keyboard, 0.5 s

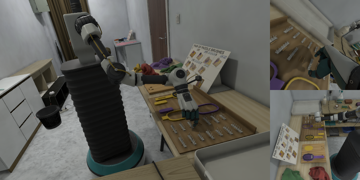R 209 479 601, 0 100 0, 18 0 -98, 37, tips 15 11 124, 15 82 126, 6 44 74, -10 40 66, -21 39 60. Base. Camera 525, -6 42 90, 99 14 0

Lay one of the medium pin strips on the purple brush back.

> f13
